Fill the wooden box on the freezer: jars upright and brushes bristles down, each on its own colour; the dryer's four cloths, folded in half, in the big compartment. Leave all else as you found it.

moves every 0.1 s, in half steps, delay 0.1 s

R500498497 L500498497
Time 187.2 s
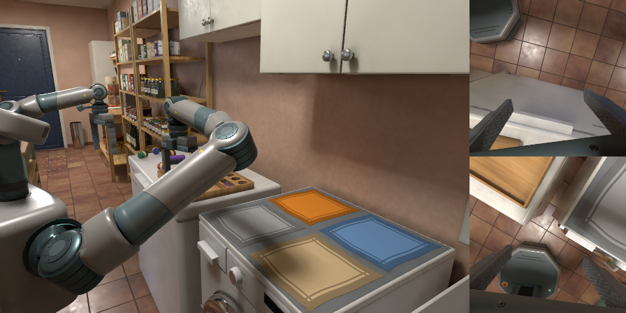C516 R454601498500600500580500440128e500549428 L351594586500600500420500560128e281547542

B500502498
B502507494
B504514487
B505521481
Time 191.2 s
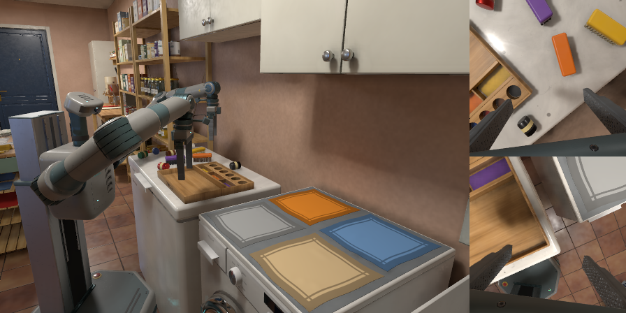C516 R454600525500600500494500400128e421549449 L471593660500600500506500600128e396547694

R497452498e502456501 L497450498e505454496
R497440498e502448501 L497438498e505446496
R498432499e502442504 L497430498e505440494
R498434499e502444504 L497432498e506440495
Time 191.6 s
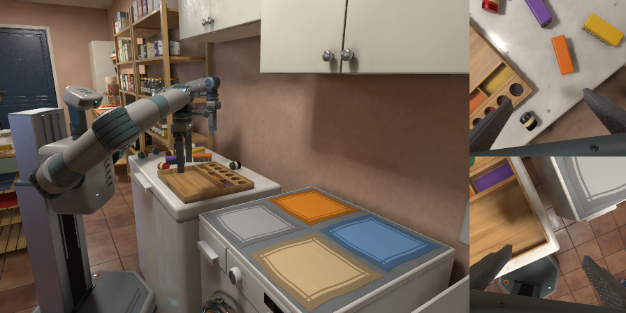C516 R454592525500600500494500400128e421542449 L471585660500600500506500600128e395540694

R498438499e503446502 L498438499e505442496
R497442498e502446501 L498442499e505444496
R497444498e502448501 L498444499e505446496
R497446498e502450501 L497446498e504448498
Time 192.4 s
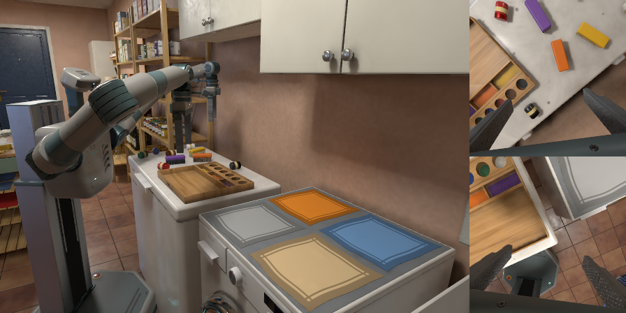C516 R454574525500600500494500400128e421524449 L471567660500600500506500600128e396522693

R498440496e502444501 L497440498e505444496
R498442496e502446501 L497440498e505444496
R497444498e502448501 L497442498e505444496
R497446498e504450501 L497444498e505446496
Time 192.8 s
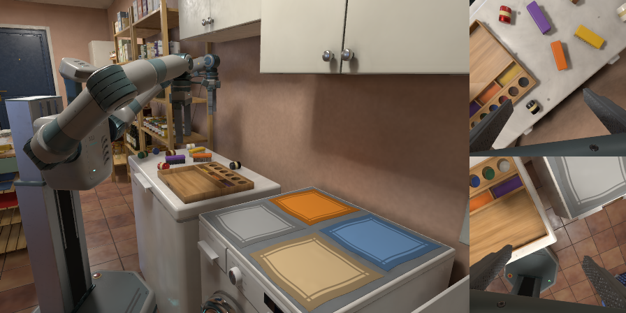C516 R454565525500600500494500400128e421515449 L471558660500600500506500600128e395513693

R498446499e503448502 L497444498e507446497
R498444499e503448502 L497444498e507446497
R498442499e503446502 L497442498e505444496
R497444498e503448502 L497444498e505444496
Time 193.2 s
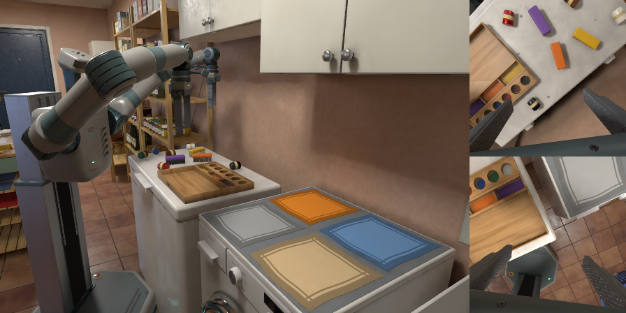C516 R454556525500600500494500400128e421507449 L471549660500600500506500600128e395505693

R497450498e503450500 L497450498e506448499
R497462498e504458498 L498460496e504454501
R497476498 L498474499
hold
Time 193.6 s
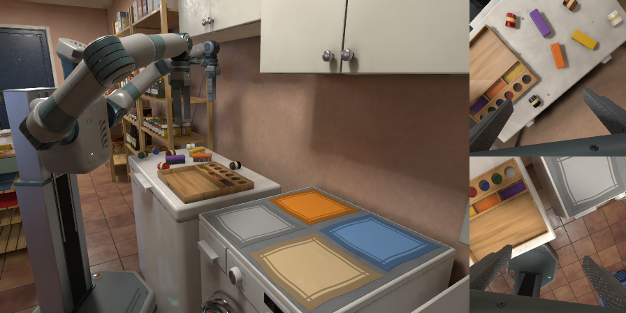C516 R454549525500600500494500400128e421498449 L471542660500600500506500600128e395496694

L498494499
hold
hold
hold
L498498496500496500500
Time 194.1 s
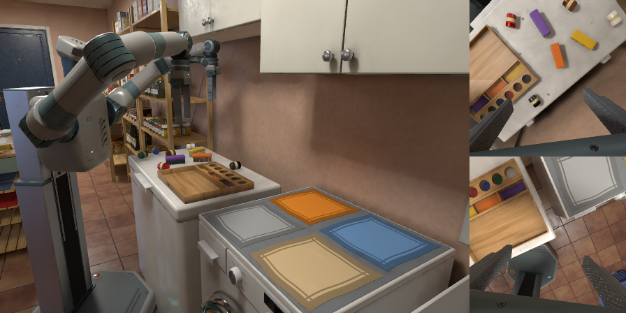C516 R454548525500600500494500400128e421497448 L471541660500600500506500600128e395495694

L502504494500488500497e514508498
L506514492499476502500
L510522490499464504500
L513528489499456504500
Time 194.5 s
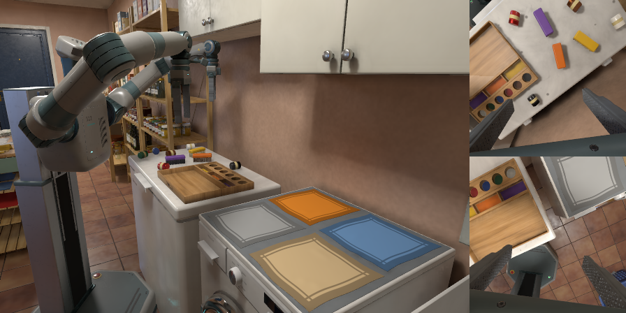C516 R454548525500600500494500400128e421497448 L472543659499600500498500600125e396495694

L514528488499452504496
L512528487499452504500
L512528487498450506500
L514530488499450504500
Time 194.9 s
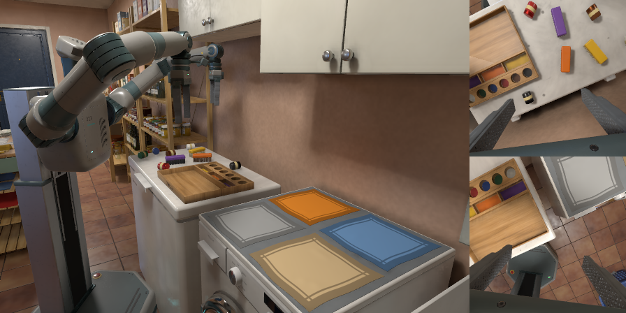C516 R454548525500600500494500400128e421497448 L474548658496600499472500596121e399496693

L514530488501450506496e529514491
L514530488501452506500e529514491
L514530488501452506500e528512488
L514530488501452506500
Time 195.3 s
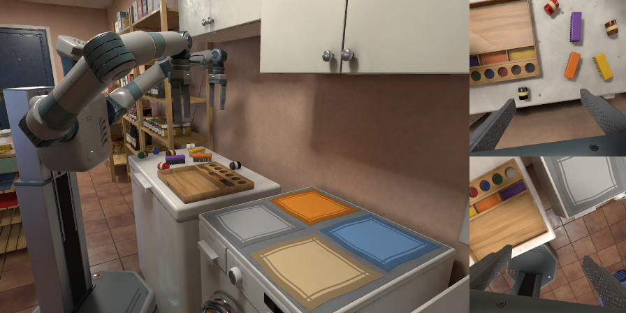C516 R454548525500600500494500400128e421496448 L477553656494600497447499585117e403498691

L514530488501450506496
L514528488501450506500
L514530488503452507500
L514530488503452507500e530520489
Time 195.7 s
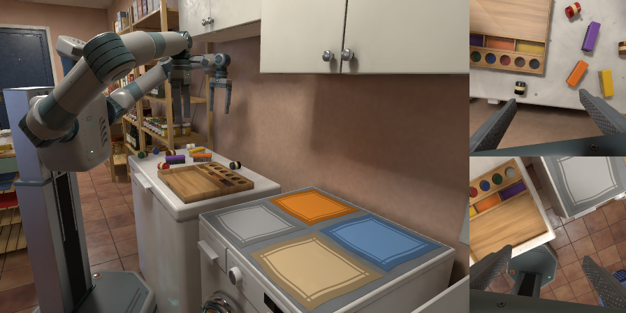C516 R454548525500600500494500400128e421497448 L479558654491600496426496567113e406499690

L514530488503452507495e533528492
L514530488503452507500e531526491
L514530488503450507500
L512530487504450508500
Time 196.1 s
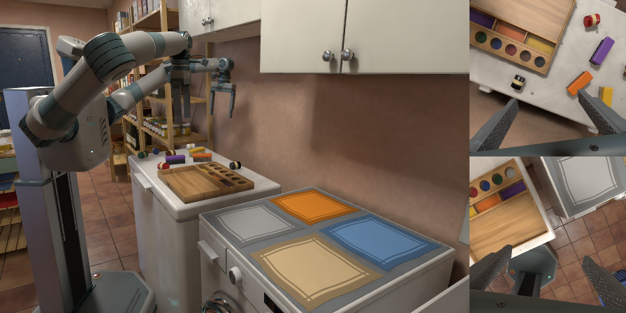C516 R454548525500600500494500400128e421496448 L482563653488599494411492545108e410502689

L512530487504452508496
L512528487504452508500e529516484
L514528488505452506500
L514530488505452506500e529524487
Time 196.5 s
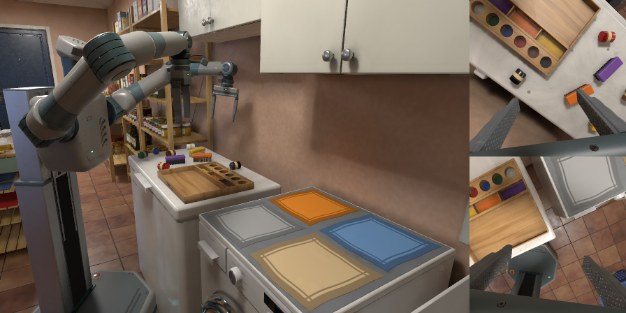C516 R454548525500600500494500400128e421496448 L485568651485599493403487519104e414503686

L514530488505452506496e531528488
L514530488506452509500
L514530488506452509500
L514530488506452509500
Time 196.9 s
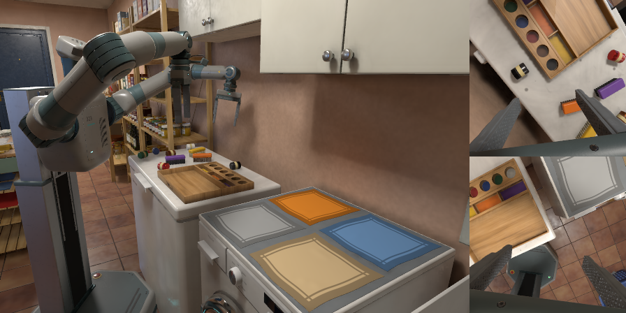C516 R454548525500600500494500400128e421497448 L487574649483598492402482492100e418507685

L514530488507452507496
L514530488507452507500e528520481
L514528488507452507500e531528485
L514530488509452509500
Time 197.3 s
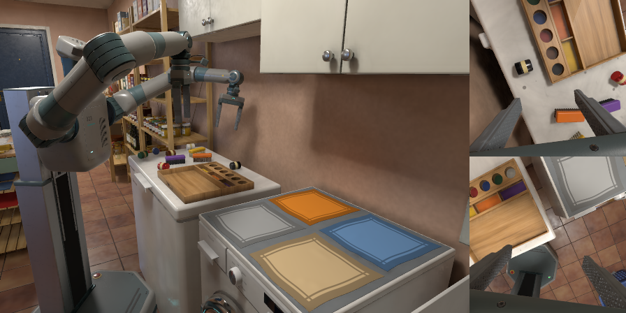C516 R454548525500600500494500400128e421497448 L490579648481598490409478466096e421509682

L514530488509452509496
L514530488509452509500
L514530488507452510500
L513530489507452510500
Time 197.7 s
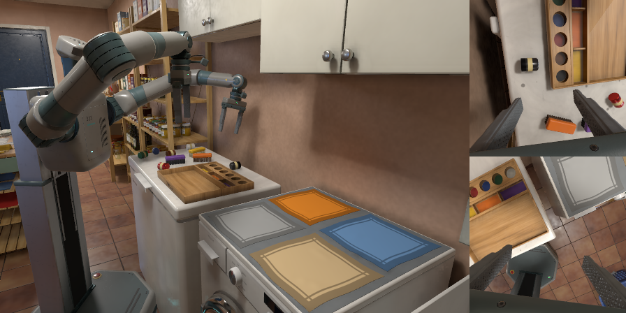C516 R454548525500600500494500400128e421496448 L492584646478597489422476442092e425513680

L514530488510452510495e531530478
L514530488510454510500e528532478
L514530488510454510500
L514530488510454510500
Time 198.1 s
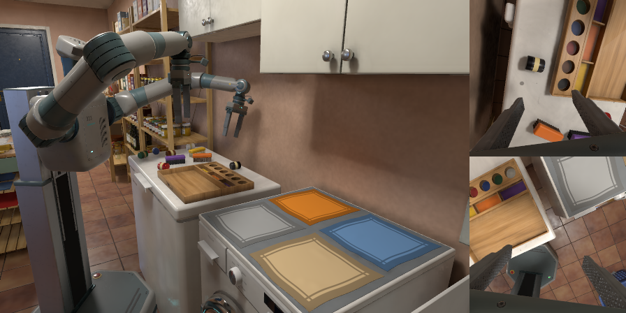C516 R454548525500600500494500400128e421496448 L495589645475596488442475423087e429516677

L512528487510452510496
L514530488512452511500
L514530488512454511500
L514530488512454511500
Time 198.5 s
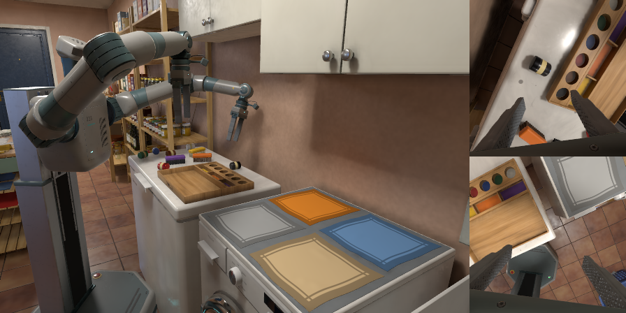C516 R454548525500600500494500400128e421496448 L498594643473595486466477409083e433519674

L513530489512454511496e529536474
L513528489512454511500
L514530488512454511500
L514530488512454511500
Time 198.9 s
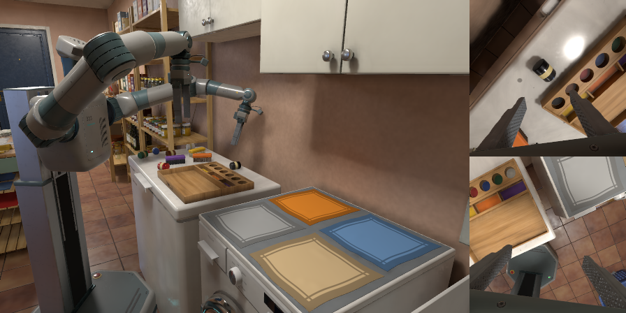C516 R454548525500600500494500400128e421496448 L500599641470594485491482402079e437523670

L514530488513454512496
L514530488515454511500
L514530488515454511500
L514530488515454511500
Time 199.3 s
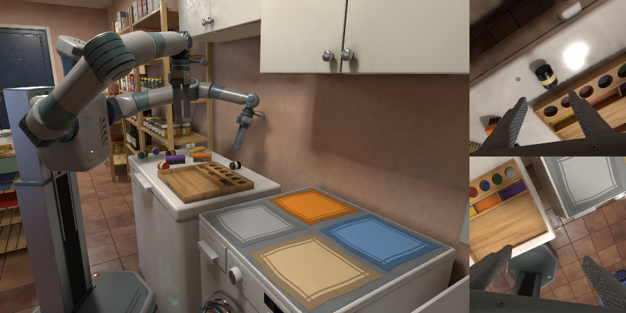C516 R454548525500600500494500400128e421496448 L503605640468593484518489402075e441528665

L511528488513456512497
L509522491512464511500
L506516492510474507500
hold
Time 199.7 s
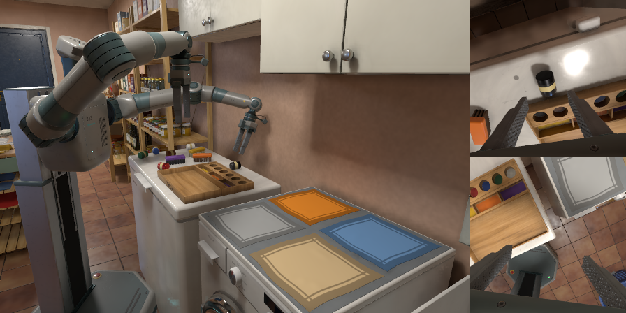C516 R454548525500600500494500400128e421496448 L505609638465592483540498408072e444532660

L500502497
L498498499500498500500
hold
L497498498
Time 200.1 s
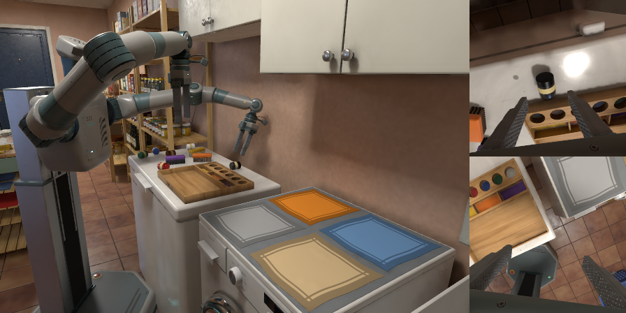C516 R454548525500600500494500400128e421496448 L506610638465592483544500410072e445533659

hold
hold
L496504499
L496512499500500500496
L496530499500498500500
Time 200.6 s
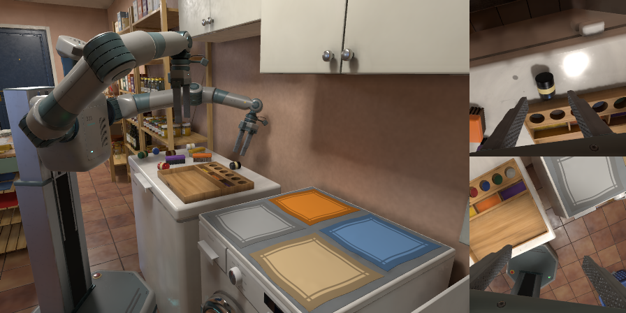C516 R454548525500600500494500400128e421496448 L506611638465592483544500410072e445533659

L496544499
L496556499
R498498499 L496558499500498500495
L493560500
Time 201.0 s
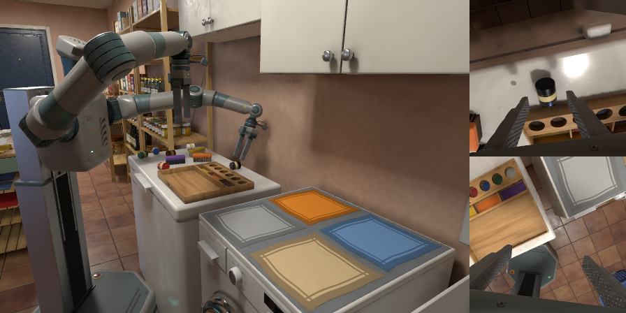C516 R454548525500600500494500400128e421496448 L506618638465592482545500411063e445537659

L494558498
L496548499
L496534499
L497518500e502524494
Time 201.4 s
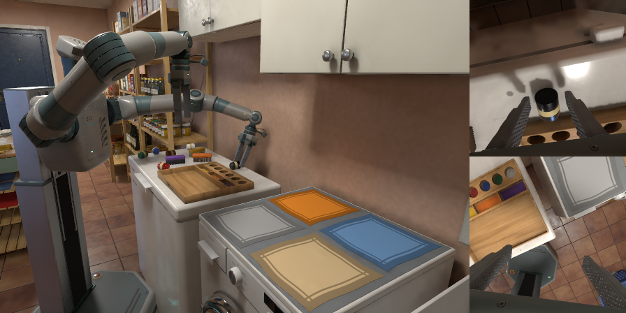C516 R454548525500600500494500400128e421496448 L505627638465592482546500411063e446542659

Le504522495
hold
L497498498
hold
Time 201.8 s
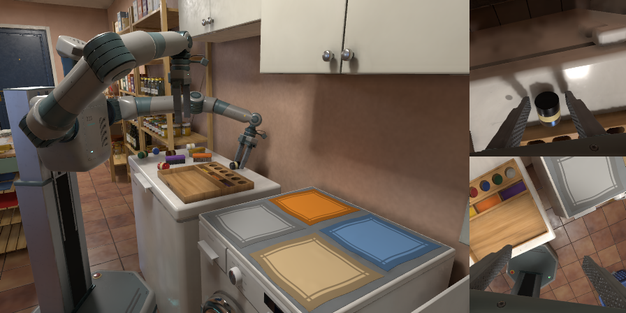C516 R454548525500600500494500400128e421496448 L505629638465592482546500411063e446544659

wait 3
L496496499
L494496498
hold
L494496498
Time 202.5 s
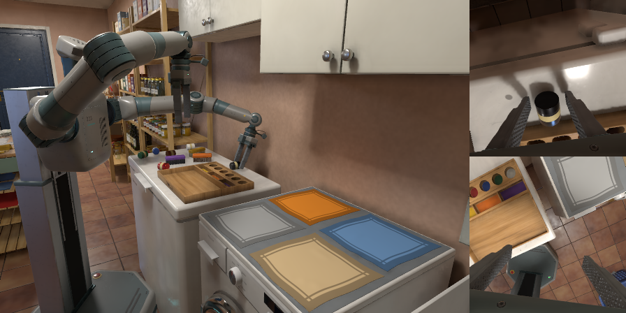C516 R454548525500600500494500400128e421496448 L505629638465592482546500411063e446544659

hold
L497496498
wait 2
L497496498501500498496
hold
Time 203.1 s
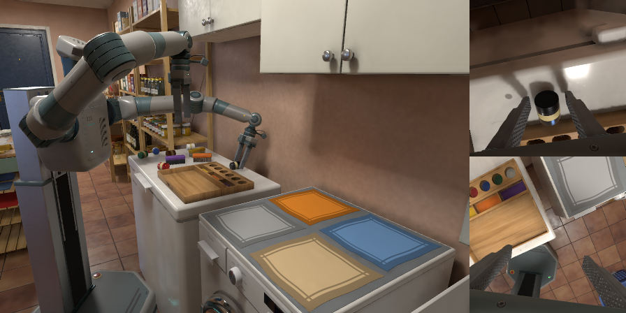C516 R454548525500600500494500400128e421496448 L505629638465592482546500411063e446544660

L496498499500500500496
hold
L496498499500500500496
hold
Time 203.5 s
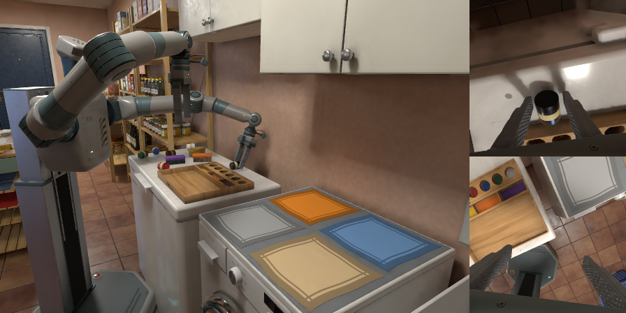C516 R454548525500600500494500400128e421496448 L505629638465592482546500411055e446544660

L498496499500500500496
hold
L498498499500500500496
hold
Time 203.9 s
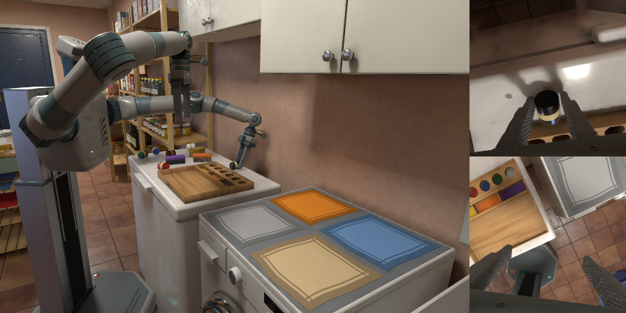C516 R454548525500600500494500400128e421496448 L505629638465592482546500411047e446544660

L496498499501500498496
hold
L496498499500500500496
hold
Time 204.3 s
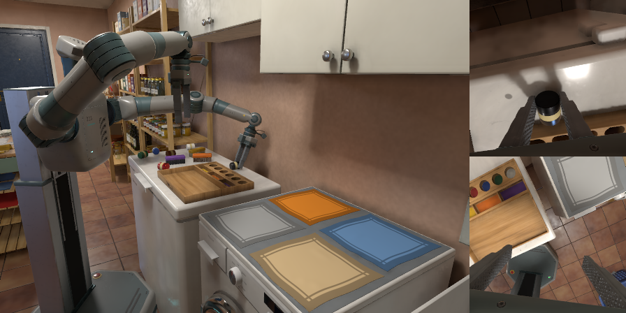C516 R454548525500600500494500400128e421496448 L505629638466592482546500411042e446544660

L497498498500500500496
hold
hold
hold
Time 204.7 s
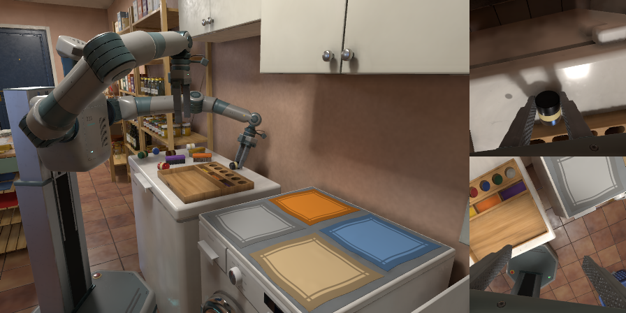C516 R454548525500600500494500400128e421496448 L505629638465592482545500411041e446544660

L498488499
L498476499
L497452500
L496430499
L490420497495506494500
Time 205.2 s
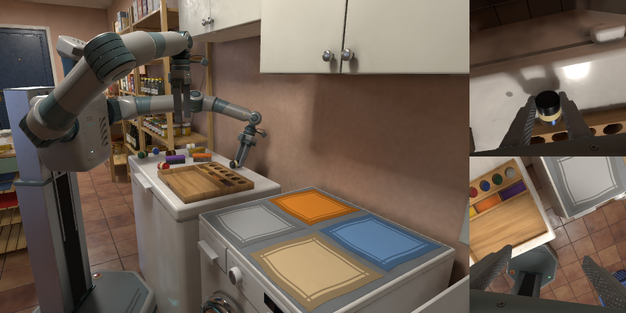C516 R454548525500600500494500400128e421496448 L505626638466592482546500411041e445542660

L485422494488512486500
L479438495481518479500
L476454495477520474500
L475468494477522471500
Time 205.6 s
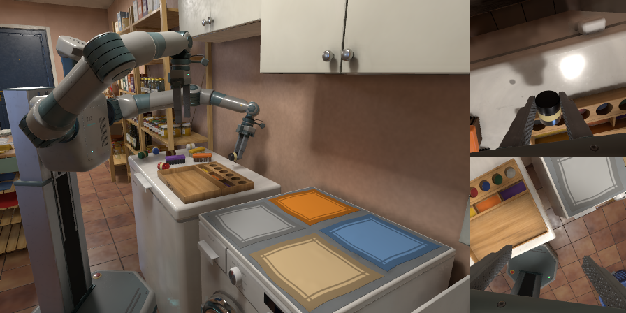C516 R454548525500600500494500400128e421496448 L503615637470593480541493409041e441534667

L473476493475524470500
L473484493476524468500
L474486491477524466500e444500571
L476490492479524468500
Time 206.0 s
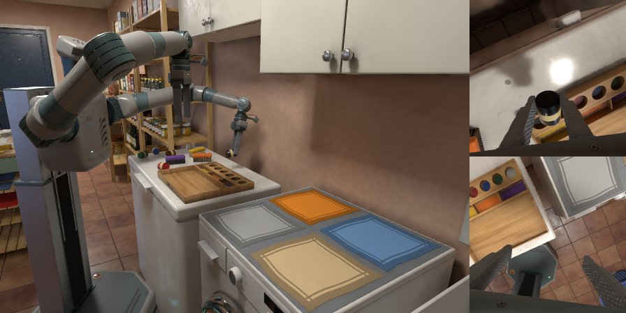C516 R454548525500600500494500400128e421496448 L500611637483594470526475407041e431532682

L474490491480524466500
L473492493480524466500
L473492493481522464500
L473492493484522464500
